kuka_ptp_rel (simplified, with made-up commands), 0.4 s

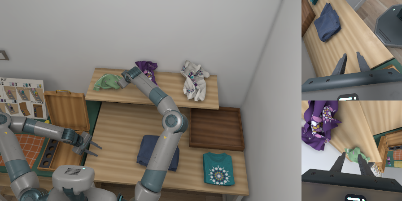R joints 128 23 -113 75 -64 52 -5, 797 -55 453, 53 39 -75, -74 64 -20, 50. L joints 114 41 -125 133 78 -37 -25, 489 81 130, 17 -46 -87, -83 41 -38, 40. Torso joints 641. Base. Camera -332 -358 1637, 64 8 -76, 11 -99 -1

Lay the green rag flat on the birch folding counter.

R: PTP_REL {A1 -5.96, A2 -7.21, A3 0.83, A4 -15.65, A5 1.58, A6 0.72, A7 2.13}
L: PTP_REL {A1 0.02, A2 0.00, A3 0.02, A4 0.08, A5 -0.08, A6 -0.04, A7 0.11}
